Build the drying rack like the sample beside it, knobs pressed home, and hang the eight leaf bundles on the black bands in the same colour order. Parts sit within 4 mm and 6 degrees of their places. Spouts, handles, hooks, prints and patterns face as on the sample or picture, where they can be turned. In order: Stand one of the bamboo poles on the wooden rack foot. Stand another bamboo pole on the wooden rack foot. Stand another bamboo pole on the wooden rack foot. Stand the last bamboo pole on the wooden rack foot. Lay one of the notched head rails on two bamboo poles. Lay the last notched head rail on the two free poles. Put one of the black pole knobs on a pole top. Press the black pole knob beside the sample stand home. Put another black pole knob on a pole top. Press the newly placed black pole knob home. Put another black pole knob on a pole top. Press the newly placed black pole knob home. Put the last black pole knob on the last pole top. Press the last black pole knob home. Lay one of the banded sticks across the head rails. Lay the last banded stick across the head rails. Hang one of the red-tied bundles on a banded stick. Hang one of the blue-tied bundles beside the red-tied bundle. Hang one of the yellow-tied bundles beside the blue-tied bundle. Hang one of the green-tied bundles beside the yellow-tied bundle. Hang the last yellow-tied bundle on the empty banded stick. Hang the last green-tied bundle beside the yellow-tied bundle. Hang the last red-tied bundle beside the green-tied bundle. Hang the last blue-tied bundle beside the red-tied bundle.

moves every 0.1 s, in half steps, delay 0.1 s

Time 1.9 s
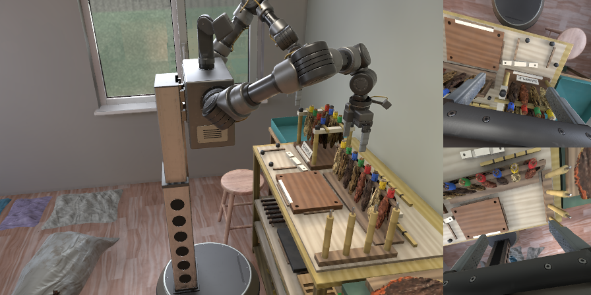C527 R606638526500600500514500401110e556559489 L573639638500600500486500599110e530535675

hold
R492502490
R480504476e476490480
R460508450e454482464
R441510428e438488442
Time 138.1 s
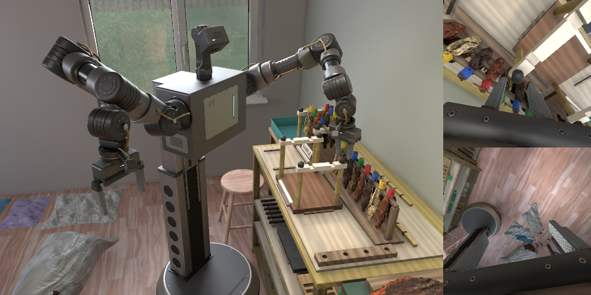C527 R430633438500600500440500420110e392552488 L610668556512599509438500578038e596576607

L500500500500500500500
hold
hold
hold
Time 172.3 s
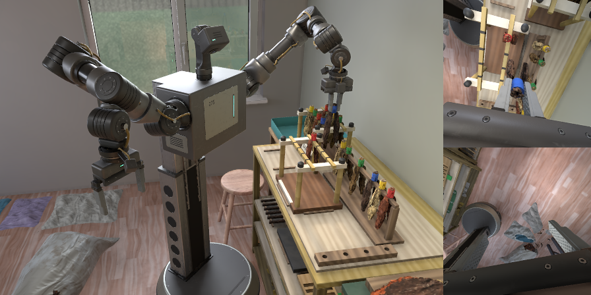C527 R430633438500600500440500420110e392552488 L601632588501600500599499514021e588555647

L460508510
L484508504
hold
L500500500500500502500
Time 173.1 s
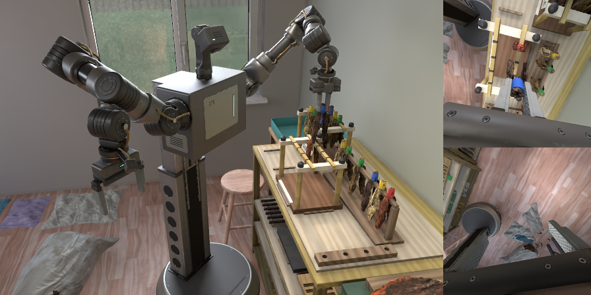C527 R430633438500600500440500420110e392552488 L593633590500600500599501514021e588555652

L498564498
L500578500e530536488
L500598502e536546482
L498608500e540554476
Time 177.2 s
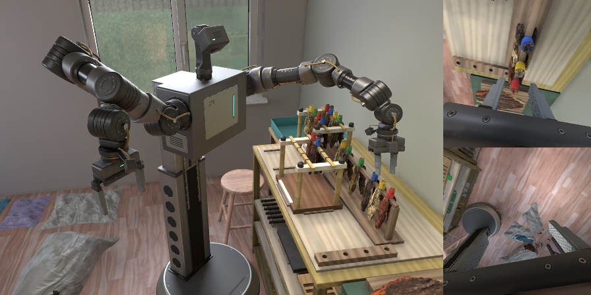C527 R430633438500600500440500420110e392552488 L637669523503597474599501514044e596592592

L502534502500498498500
L502550502
L502554502498500498500
L500548500
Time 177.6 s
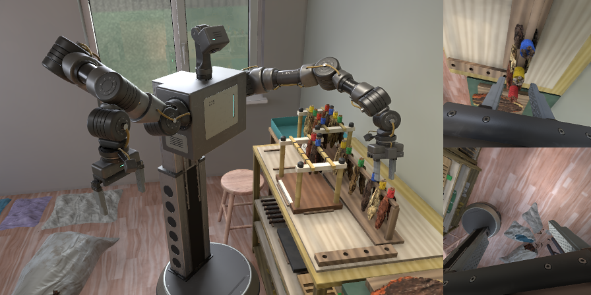C527 R430633438500600500440500420110e392552488 L637676524504597474599500515044e597596592

L500532500
L500516500
hold
hold
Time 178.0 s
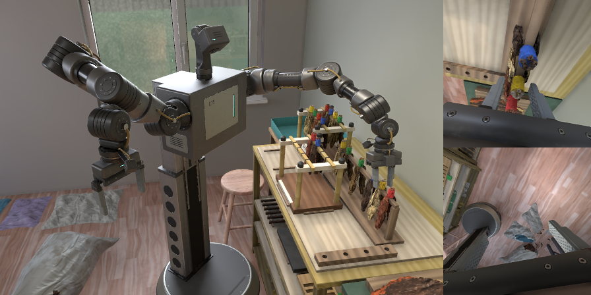C527 R430633438500600500440500420110e392552488 L638682523504596474599500514044e599600593

L500500502500500500475
hold
L500500500
hold
hold
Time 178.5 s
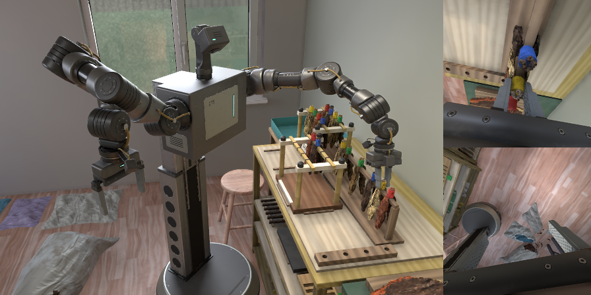C527 R430633438500600500440500420110e392552488 L638682524504596474599500514020e599600593

hold
L500480500
L500458500
L500434500
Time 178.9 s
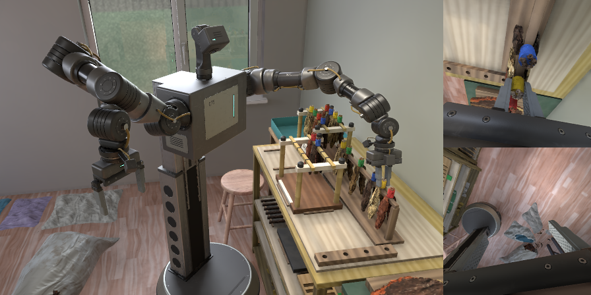C527 R430633438500600500440500420110e392552488 L638680524504596474599500514021e598600593

L500418502
L500394500
L500380500
L498374502
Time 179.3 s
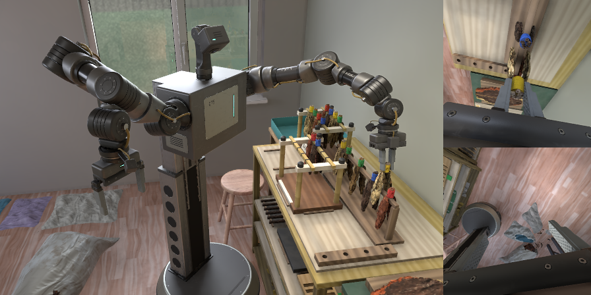C527 R430633438500600500440500420110e392552488 L638661524504596474599500514021e596590593

L498374506
L486380516
L472392534
L456410558
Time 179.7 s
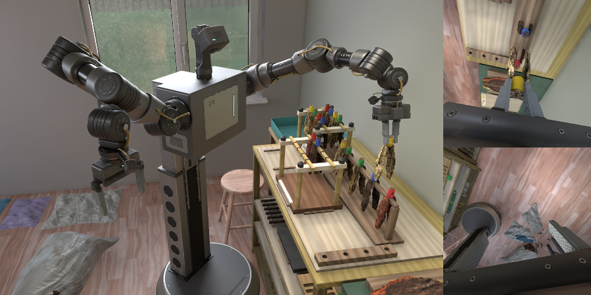C527 R430633438500600500440500420110e392552488 L636636526504596474599499514021e588577590

L441430578502500502500
L429454593e521442636
L425472599e521456644
L421488599e511466640
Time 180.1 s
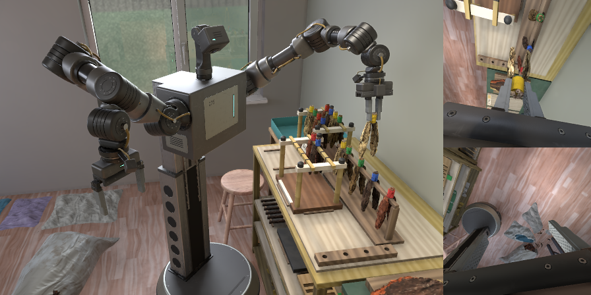C527 R430633438500600500440500420110e392552488 L623623542504597474599500515021e590563612

L419500597e507480630
L417510599e507496622
L421516597e507508612
L429528589500502504500e507518596
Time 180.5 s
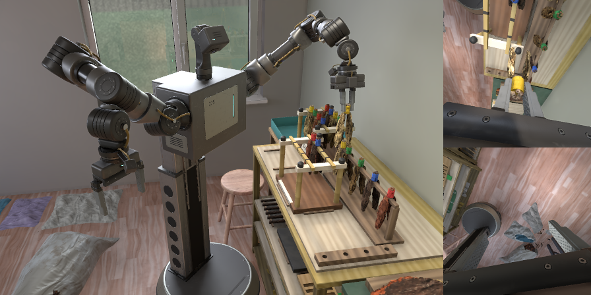C527 R430633438500600500440500420110e392552488 L606622562505597474599499514021e592558639

L441540574e509524578
L460546548
L480542520
L492528504
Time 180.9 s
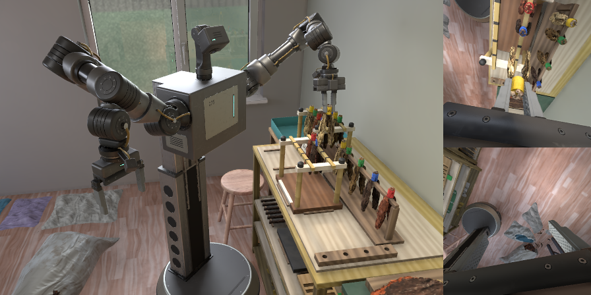C527 R430633438500600500440500420110e392552488 L596630576503596474599500514021e593562656

hold
hold
hold
L500500502
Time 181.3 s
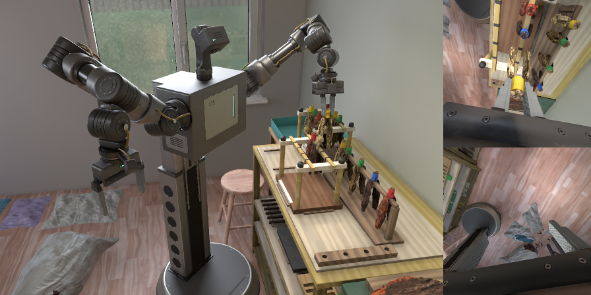C527 R430633438500600500440500420110e392552488 L595632575503597474599501514021e594564656

hold
L500510500
L498528500500498498500
L496550502
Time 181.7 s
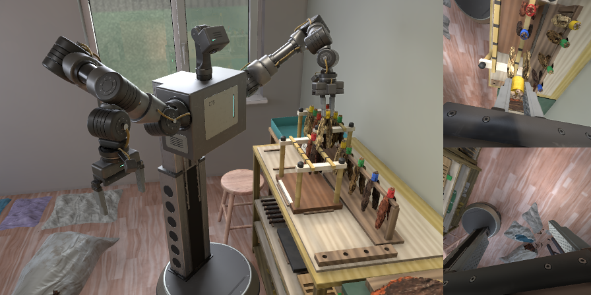C527 R430633438500600500440500420110e392552488 L595634576503597474599501514021e595564656

L498568502
L500588502e526538488
L500604500
L498606500
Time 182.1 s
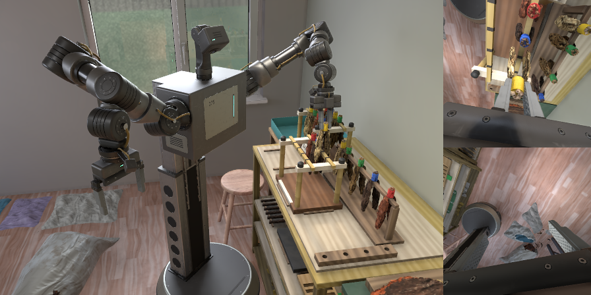C527 R430633438500600500440500420110e392552488 L595650576504597474599500515021e599571654

L498592500
L500570500
L500550502
L498530502
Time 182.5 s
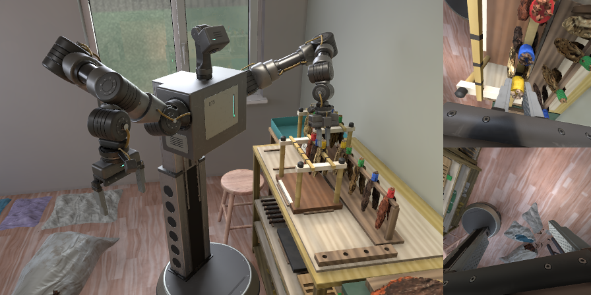C527 R430633438500600500440500420110e392552488 L595668576504597474599500515021e605582651

hold
L500502500500500500523
hold
hold
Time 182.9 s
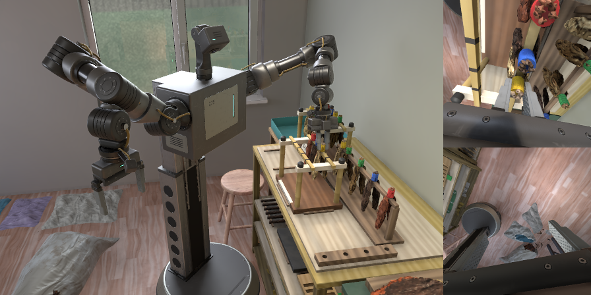C527 R430633438500600500440500420110e392552488 L595670576504597474599500515021e606584650

hold
hold
hold
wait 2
L500480500e492482502
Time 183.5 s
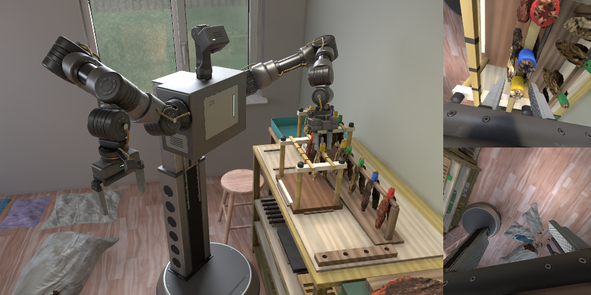C527 R430633438500600500440500420110e392552488 L595670576504597474599500515044e606584650

L500460500e486470506
L502446500
L508444498502500500500
L534452490506500500500
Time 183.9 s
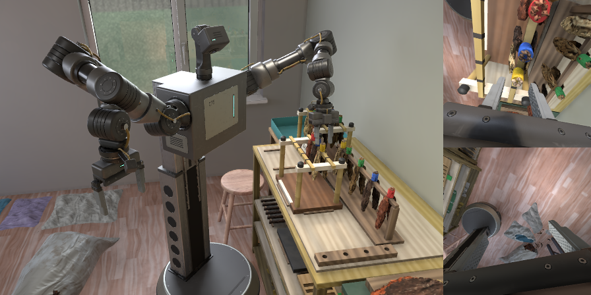C527 R430633438500600500440500420110e392552488 L595662576504597474599500515044e604579651

L562464482512500502500
L588480475518500504500
L604494469522500504500e495484416
L610510467522500504500e495492398
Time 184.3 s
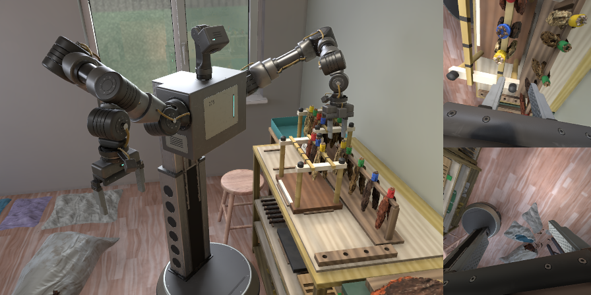C527 R430633438500600500440500420110e392552488 L609655572502599484599501514044e603575646

L604522471522500502500e495508390
L586542477518502500500e499526402
L562556484512502500500e501534424
L536558492506500500500
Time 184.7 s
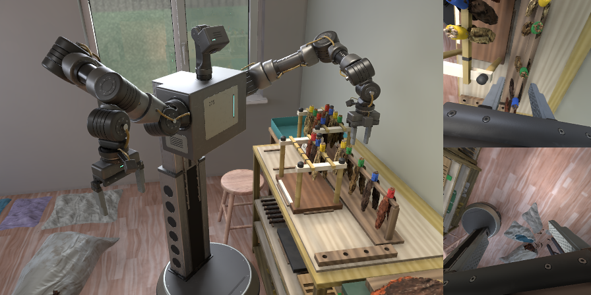C527 R430633438500600500440500420110e392552488 L628661566499600498599501514044e602576624

L516548498
L506526502
L500510502500500498500
hold
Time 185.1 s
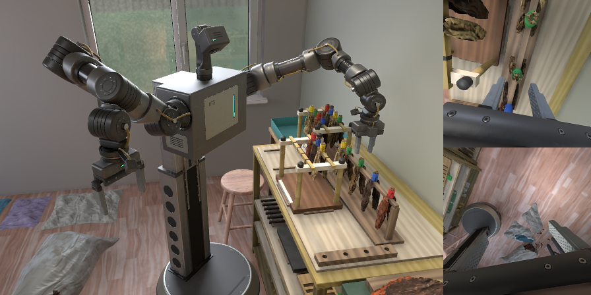C527 R430633438500600500440500420110e392552488 L632669566499600499599501514044e603582619

hold
hold
L500516500
L500534500
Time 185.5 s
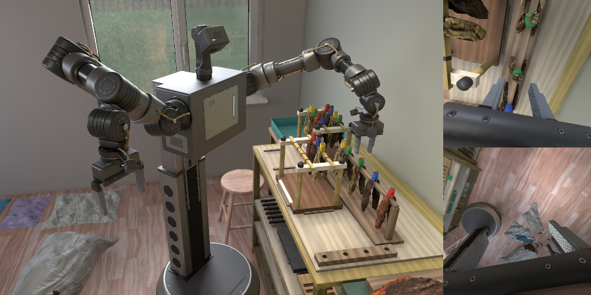C527 R430633438500600500440500420110e392552488 L632670565500600500599501514044e603582619

L500550500
L500556498500500498500
L500548498e514540498
L498532500
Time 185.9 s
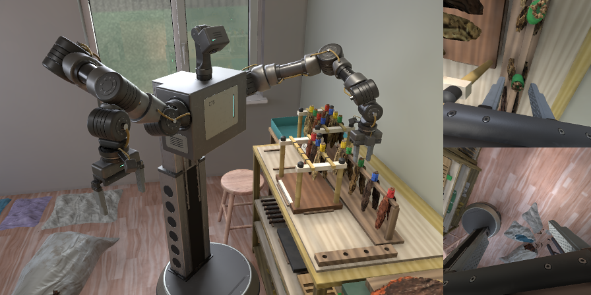C527 R430633438500600500440500420110e392552488 L632680565500600500599500514044e605588618

L498518502
hold
L500500500
L500498500500500500475
hold
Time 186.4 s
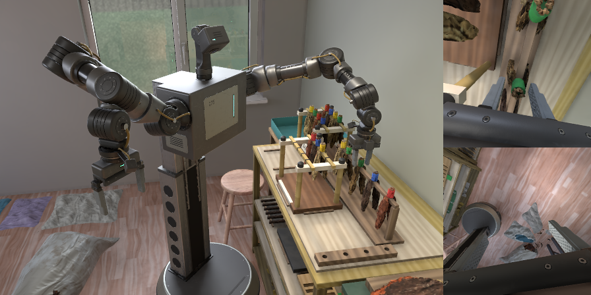C527 R430633438500600500440500420110e392552488 L631683565500600500599500514044e607592618

L500500500
hold
hold
hold
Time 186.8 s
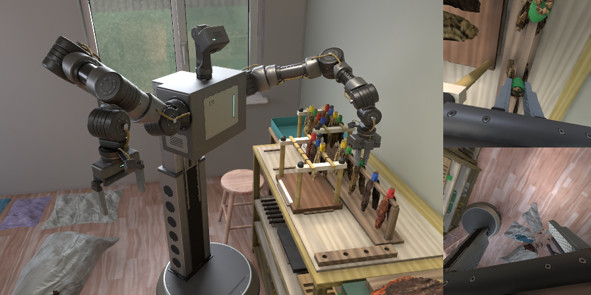C527 R430633438500600500440500420110e392552488 L631683565500600500599500514021e607592618

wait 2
L500480500
L502456500
L502426500
L500406500
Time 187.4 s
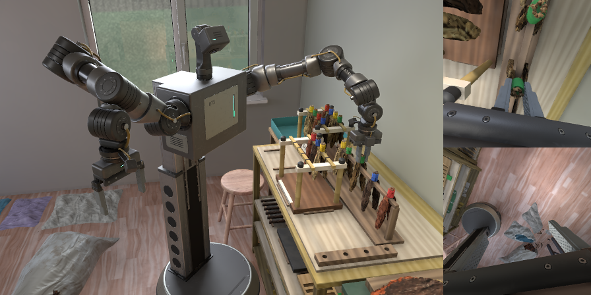C527 R430633438500600500440500420110e392552488 L632677565500600500599500514021e606590619

L498384500
L498372500e460418490
L496368500e448410482
L488370500e442412480
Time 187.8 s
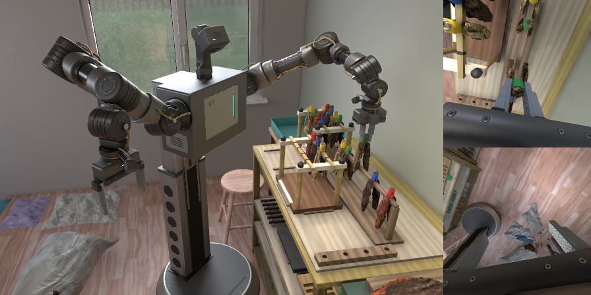C527 R430633438500600500440500420110e392552488 L632653565500600499599500514021e601576619

L466386500e446420492
L442414498e450430508
L410448497e462442528
L386472497500500502500e476458538
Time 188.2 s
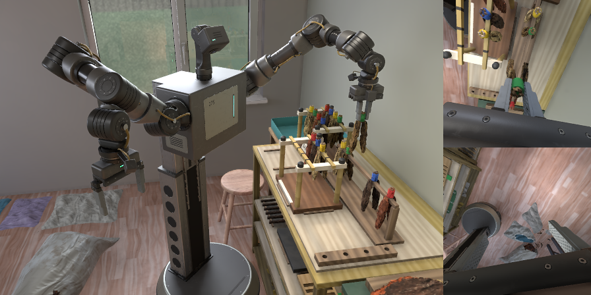C527 R430633438500600500440500420110e392552488 L623631565501600500599499514021e589559618

L380494497e490478538
L392508497
L426518497
L462522496
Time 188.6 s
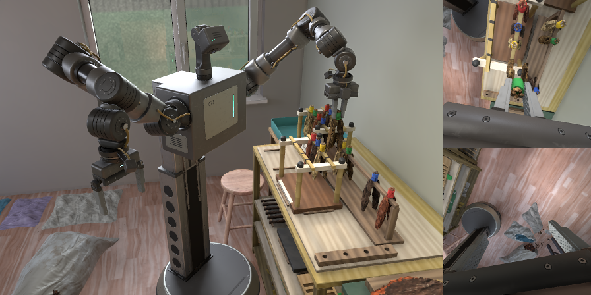C527 R430633438500600500440500420110e392552488 L600630564500600500599500514021e586554625

L486516498
hold
L500502500500500502500
hold
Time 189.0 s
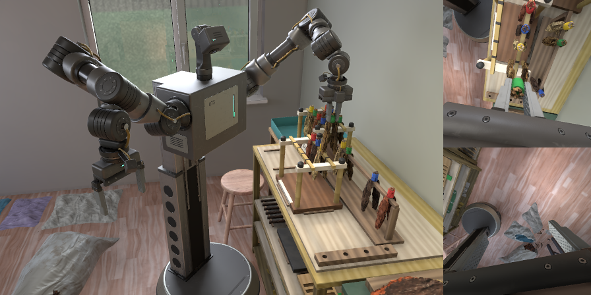C527 R430633438500600500440500420110e392552488 L597633563500600500599500514021e587555626

hold
L500518500
L500540500
L500562500
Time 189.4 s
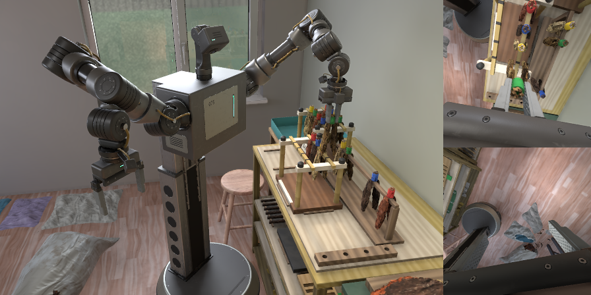C527 R430633438500600500440500420110e392552488 L596635563499600500599501514021e588556626

L500578500
L500596502e534546488
L498608500e534552484
L498600500
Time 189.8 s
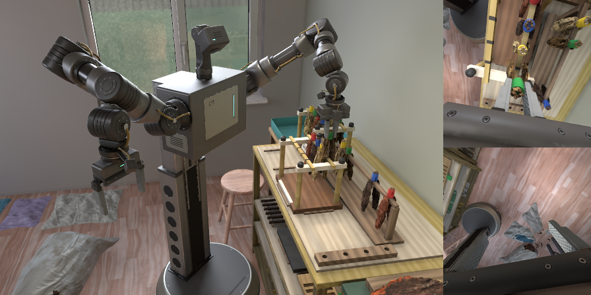C527 R430633438500600500440500420110e392552488 L596653563499600500599501514021e594564624

L498584500
L500560500
L500540502
L500518502
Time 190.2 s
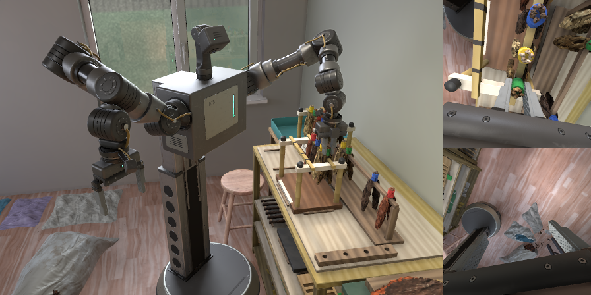C527 R430633438500600500440500420110e392552488 L596669563499600500599501514021e600574621

L500506500500500498523
hold
L500500500
hold
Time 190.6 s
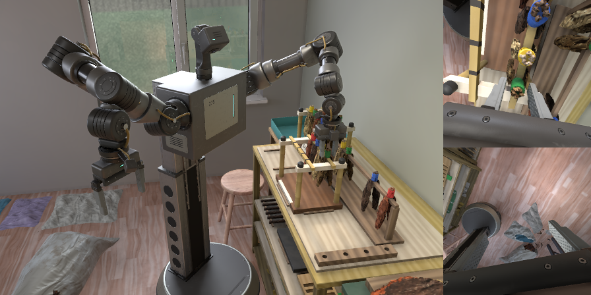C527 R430633438500600500440500420110e392552488 L596671563500600500599500514044e601576620

hold
hold
L500478500
L500456500
L502444502500504500500
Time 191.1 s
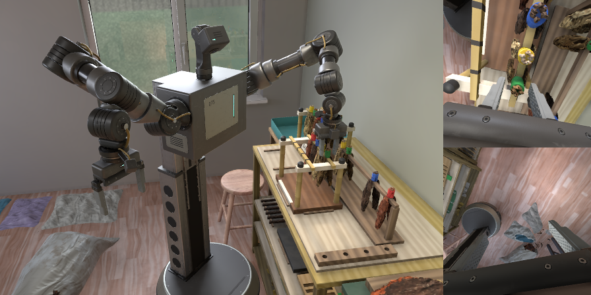C527 R430633438500600500440500420110e392552488 L596668563500600500599500514044e600575620

L504448508502514500500e480464512
L510460518506534500500e480466508
L518474530510554500500e482470506
L526484540514570498500e484472506
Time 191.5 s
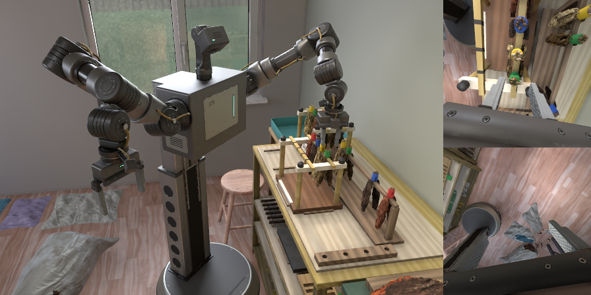C527 R430633438500600500440500420110e392552488 L598659566500600503600500497044e597568623

L530488544514582496500e484474506
L530490546514588494500e484474510
L532492546514588492500e488480518
L534494546512588490500e502494530
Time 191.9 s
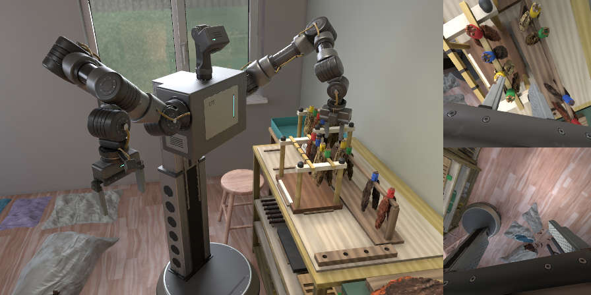C527 R430633438500600500440500420110e392552488 L604656575508599510581500442044e594563625

L534496544510588488500e506500542
L536498542508588486500e504496554
L534500542506588484500e505500566
L532498540502588484500e517518586
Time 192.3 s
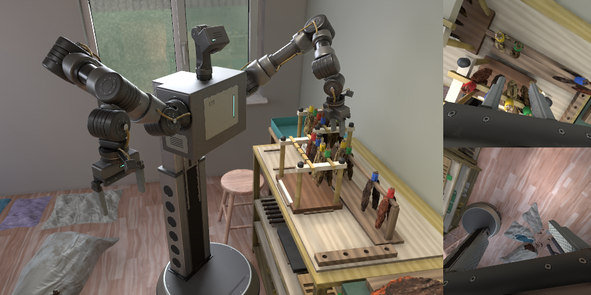C527 R430633438500600500440500420110e392552488 L611656584523597507531500405044e594562633

L532500538500590484500e519532602
L532502538498590484500e519546618
L530504536496588484500e519568630
L528506534492588486500e513588642
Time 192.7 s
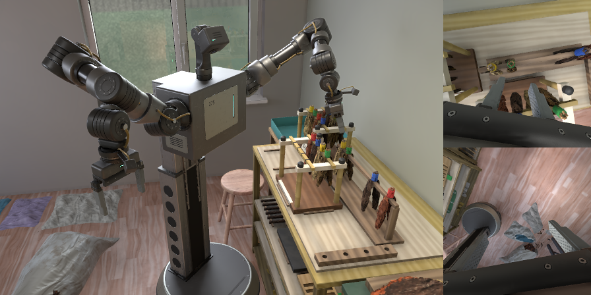C527 R430633438500600500440500420110e392552488 L618656592533594488467499406044e597567653

L526510534490588486500e501604642
L524514536488588488500
L524520536488588490500
L520530532488580492500
